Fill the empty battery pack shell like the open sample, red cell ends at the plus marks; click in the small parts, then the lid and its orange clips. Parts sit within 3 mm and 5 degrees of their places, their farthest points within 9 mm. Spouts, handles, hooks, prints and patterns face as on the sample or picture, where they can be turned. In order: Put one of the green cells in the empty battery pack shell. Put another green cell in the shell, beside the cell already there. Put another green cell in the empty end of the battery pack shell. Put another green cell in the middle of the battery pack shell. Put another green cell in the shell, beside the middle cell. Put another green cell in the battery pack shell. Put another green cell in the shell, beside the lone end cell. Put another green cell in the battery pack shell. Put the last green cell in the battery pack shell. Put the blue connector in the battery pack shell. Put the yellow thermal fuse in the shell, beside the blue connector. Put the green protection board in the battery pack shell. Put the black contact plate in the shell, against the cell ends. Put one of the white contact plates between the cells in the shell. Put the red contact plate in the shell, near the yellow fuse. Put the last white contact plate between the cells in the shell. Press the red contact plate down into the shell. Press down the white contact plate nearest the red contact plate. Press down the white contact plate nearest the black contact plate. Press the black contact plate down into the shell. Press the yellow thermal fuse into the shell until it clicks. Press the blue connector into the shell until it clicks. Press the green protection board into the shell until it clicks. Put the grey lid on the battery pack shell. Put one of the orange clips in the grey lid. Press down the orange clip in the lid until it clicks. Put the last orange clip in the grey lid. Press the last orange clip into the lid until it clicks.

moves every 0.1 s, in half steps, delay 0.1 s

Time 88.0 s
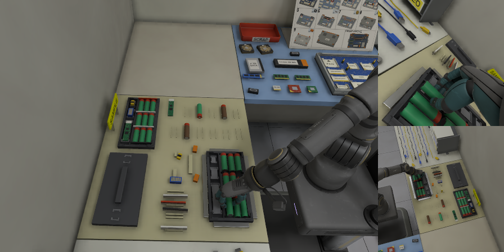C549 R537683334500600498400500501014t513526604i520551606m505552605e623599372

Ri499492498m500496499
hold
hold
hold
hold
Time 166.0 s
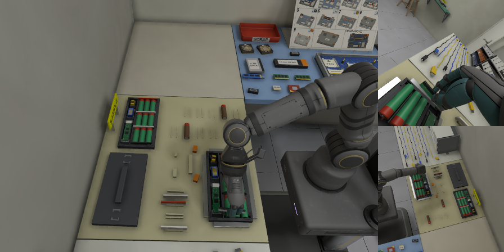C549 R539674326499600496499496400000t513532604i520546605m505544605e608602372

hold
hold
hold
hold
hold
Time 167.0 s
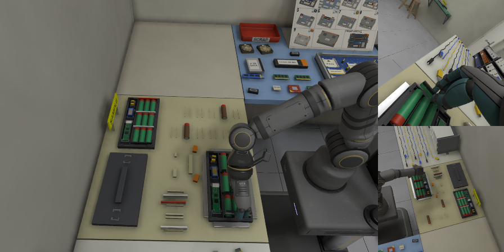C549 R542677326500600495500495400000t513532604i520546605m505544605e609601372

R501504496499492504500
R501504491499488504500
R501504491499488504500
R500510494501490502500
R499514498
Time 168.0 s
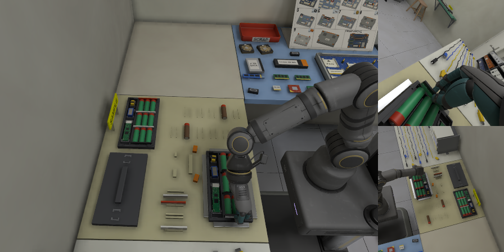C549 R542680325498600495508496400000t513532604i520546605m505544605e607602372

R499504504
R499504503
R501506502
R501506502
R501506502
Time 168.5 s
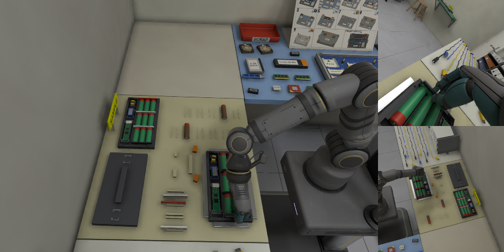C549 R542681326498600495508496400000t513532604i520546605m505544605e606602372

hold
hold
hold
hold
hold
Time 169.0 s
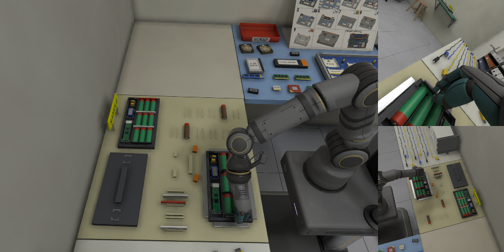C549 R542682326498600495508496400000t513532604i520545605m505544605e606602372

Rt500509497i499496499m500497499
hold
hold
hold
hold
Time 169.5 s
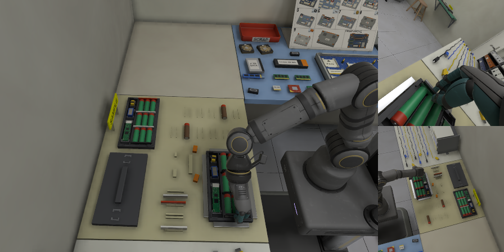C549 R542682326498600495508496400000t513533604i520546605m505544605e606602372

hold
hold
R498500501
hold
hold
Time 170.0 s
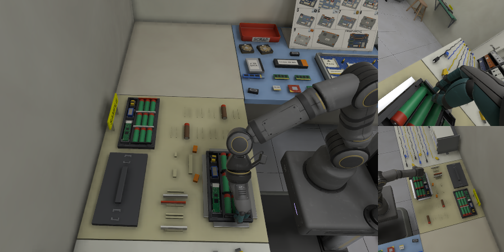C549 R542682326498600495508496400000t513533604i520546605m505545605e606602372

hold
hold
hold
hold
hold
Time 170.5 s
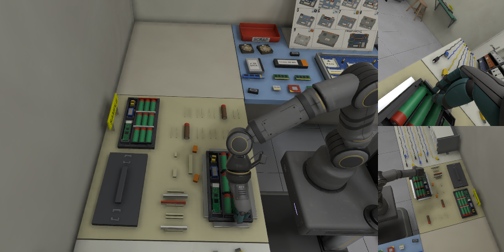C549 R542682326498600495508496400000t513533604i520546605m505545605e606602372

Rt500508497i499496499
Rt500504499i500498500m500498500
Rt500499500i500501500m500501500
hold
Rt500498500i500502500m500502500
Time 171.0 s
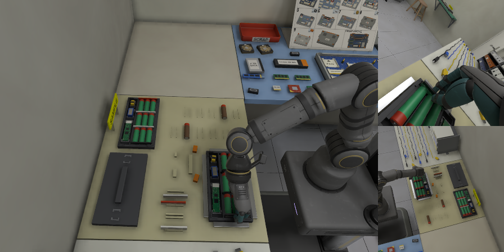C549 R542682326498600495508496400002t513531604i520546606m505545606e606602372

Rt500498500i500503500m500503500
Rt500496500i500504500m500504500
Rt500494500i500504500m500505500
Rt500493501
hold
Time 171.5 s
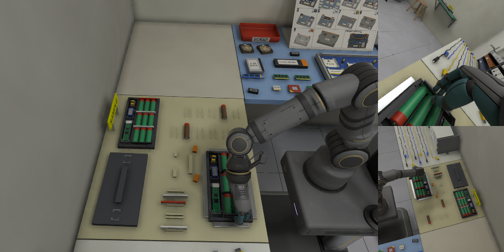C549 R542682326498600495508496400009t513529604i520550606m505550606e606602372

Rt500495501
R501490502
R498476501t499496500
R476464497500502500500t499499500
R443460493t500503500
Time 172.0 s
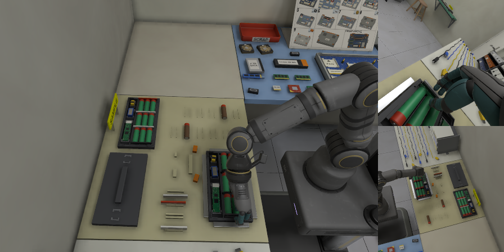C549 R542680326498600496508496400016t513523605i520552606m505552606e607602372

R401468488502504499500
R372482483504506499500t500503500
R353494481504508499500
R346500479504508499500
R351502482504508499500
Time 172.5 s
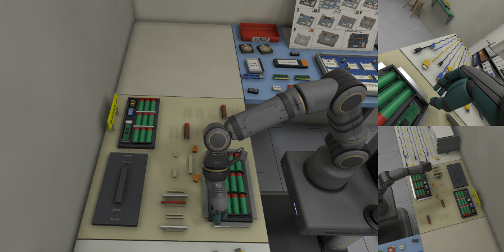C549 R520675323499600498505498400013t513526605i520552606m505552606e587613371

R366504483504508499500
R399512487
R436522491
R467522496
hold
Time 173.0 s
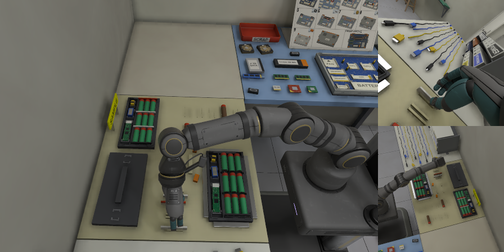C549 R498677320500600500501500400013t513526605i520552606m505552606e570633365

hold
R498500501500500500500
hold
hold
R501498502
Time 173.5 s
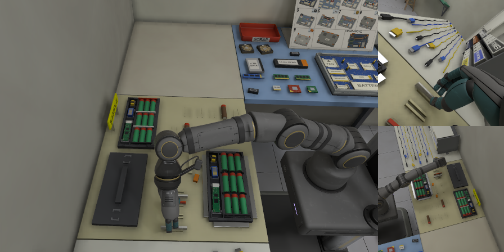C549 R497678320500600500501500400013t513526605i520552606m505552606e570635364

hold
hold
hold
hold
hold
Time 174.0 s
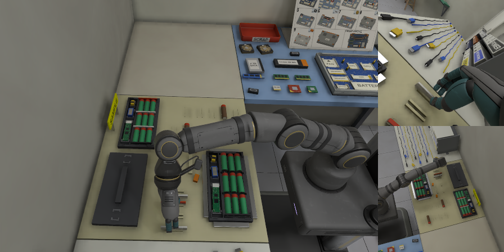C549 R497678320500600500501500400013t513526605i520552606m505552606e570635365

hold
hold
R504512494500502500500i500501500m500501500
R506526487
R506536487500504500500
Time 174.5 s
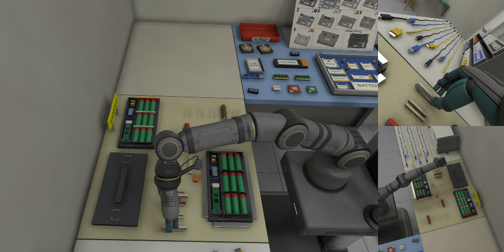C549 R497678320500600500500500400013t513526605i520552606m505552606e570634365

R504536492
R501526497
R500512500500500500500
R500504500
hold
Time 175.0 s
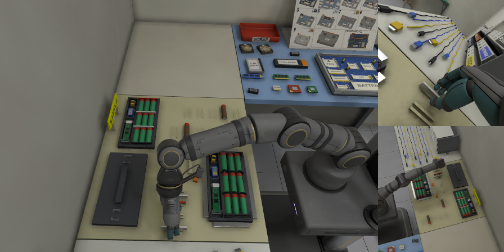C549 R498685318500600500499500400014t513526605i520553606m505553606e570633365

hold
hold
hold
hold
Rt500502500i500498500m500498500
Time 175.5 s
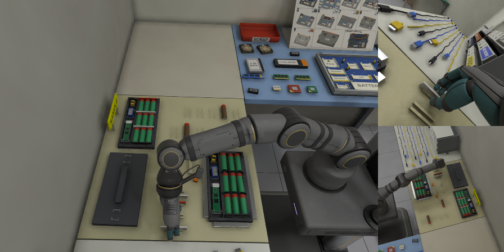C549 R498685318500600500499500400014t513526605i520553606m505553606e570633365

Rt500506500i500494500m500494500
Ri500494500
Rt500506499i500493499m500494499
Rt500506499i500493499m500494499
Rt500504500
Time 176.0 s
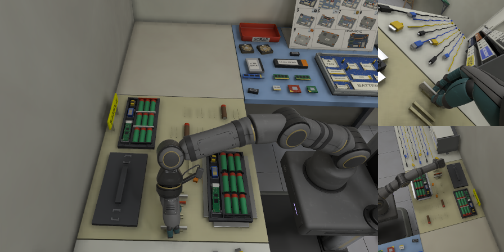C549 R498685318500600500499500400003t513531605i520547606m505547606e570633365

Rt501504499i499498499m500498499
Rt501509497i498497498m499497498
Rt501511495
Rt501512496i499495498m500495498
Rt501510496i499494498
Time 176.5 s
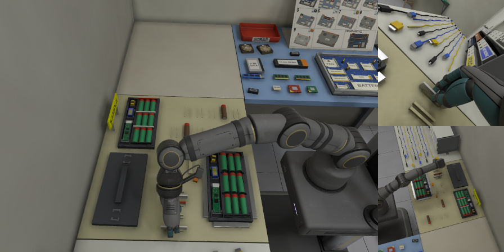C549 R498685318500600500499500400000t513533604i520545605m505546606e570633365

Rt501510497m500494497
hold
hold
R501484502
R503466503
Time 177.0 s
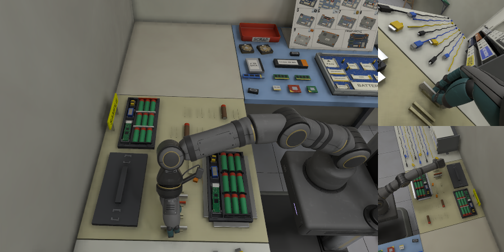C549 R498685318500600500499500400000t513533605i520545605m506545605e570633365

R516444511
R535434522
R566444541498500501500
R597466559496500499500
R620486572
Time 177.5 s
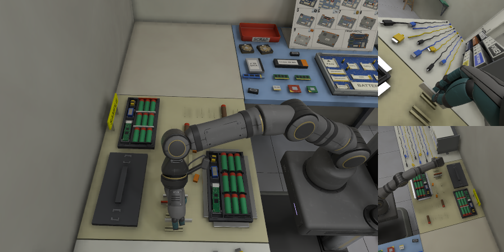C549 R502675320500600500499500400000t513533605i520545605m506545605e575625367

R631496579496498499500
R633500578496498499500
R631502577
R620504570497500497500
R604508561497500497500
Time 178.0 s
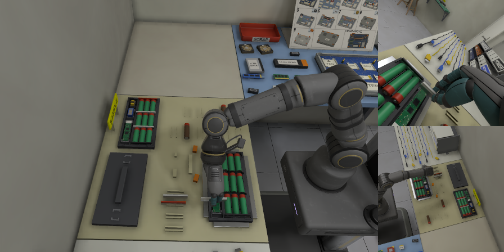C549 R528674335499600496499496400000t513533605i520545605m506545605e599605375

R571518544
R540526525
R516522511
hold
hold
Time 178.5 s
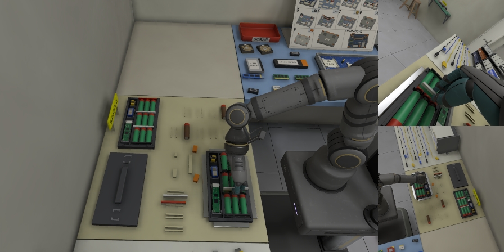C549 R542677344500600495499495400000t513533605i520545605m506545605e611601375

hold
hold
R498500501
hold
hold
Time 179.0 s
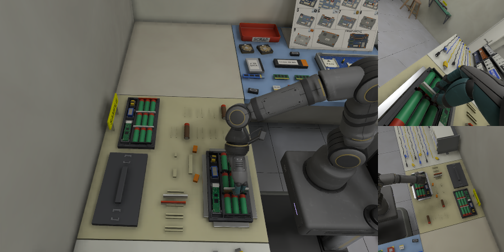C549 R542678344500600495499495400000t513533605i520545605m506545605e611601375

hold
hold
R498502501497504503500
R498504501494508506500
R499508503
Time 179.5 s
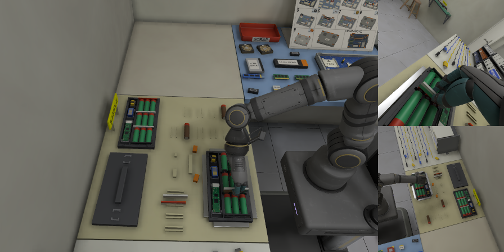C549 R542678344500600495499495400000t513533605i520545605m506545605e611601375

R501510502
R500512500
R500512500
R498510501
R499508503
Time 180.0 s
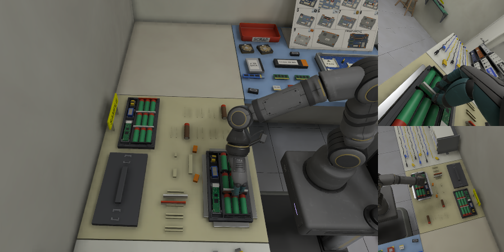C549 R542680343497600492496492400000t513533605i520545605m506545605e611601375

R499508503
R501508502
R501508502
R500506500
R498506501
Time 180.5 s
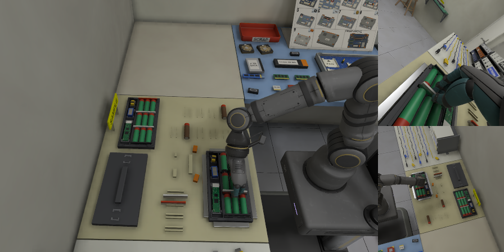C549 R542682344497600492496492400000t513533605i520545605m506545605e611601375

R498506501
hold
hold
Rt502510496
hold
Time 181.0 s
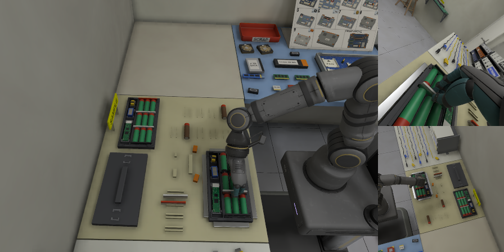C549 R542682344497600492496492400000t513533604i520545605m506545605e610601375

hold
hold
hold
hold
hold
